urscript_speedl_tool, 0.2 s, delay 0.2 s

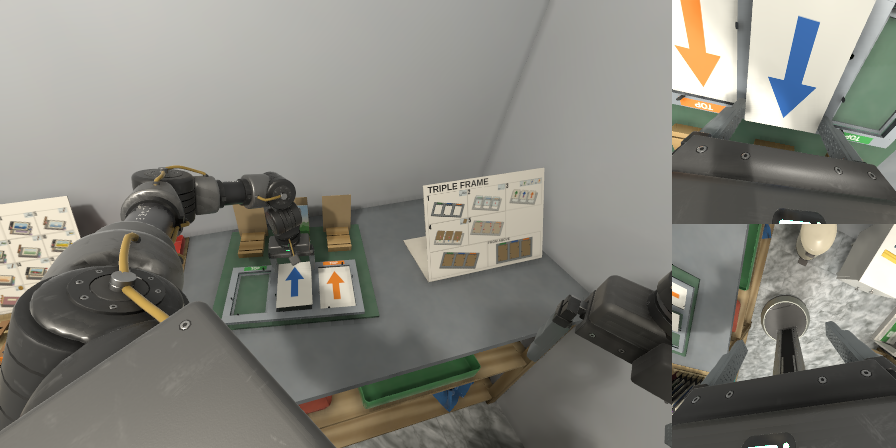R 274 322 112, 0 100 0, 74 0 -67, 110. L -127 680 577, 3 100 6, -100 3 -9, 99. Head 42 41. Camera 731, 0 66 75, 100 0 0

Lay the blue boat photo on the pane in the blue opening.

speedl(in_tool([0.000, 0.000, 0.000, 0.00, 0.00, 0.00]), a=5) # right
rq_move(0) # right
speedl(in_tool([-0.003, 0.005, 0.009, 0.13, -0.25, 0.04]), a=5) # left
rq_move(39) # left
set_head([0.00, 0.00])
